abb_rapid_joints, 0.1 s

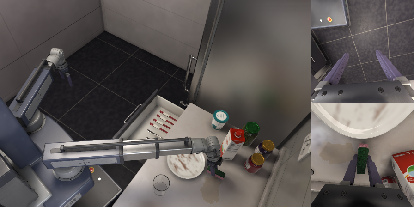R joints 41 137 130 -10 -77 38, 570 -674 204, 6 -28 -96, 98 22 0, 26. L joints 34 2 15 0 -90 -34, 396 403 194, 0 0 -100, 0 100 0, 80. Torso joints 596. Camera -44 -745 1422, 47 39 -79, 68 -73 5
T_ROB_R: MoveAbsJ [40.9,136.7,130.3,-10.2,-76.6,37.8], vmax, fine, tool0;
T_ROB_R: g_MoveTo 25.9;
T_ROB_L: MoveAbsJ [34.0,2.2,15.4,-0.1,-90.0,-34.0], vmax, fine, tool0;
T_ROB_L: g_MoveTo 80.0;
Set_torso [595.7];

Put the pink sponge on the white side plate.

T_ROB_R: MoveAbsJ [38.6,120.5,114.1,-17.6,-69.8,42.0], vmax, fine, tool0;
T_ROB_R: g_MoveTo 16.4;
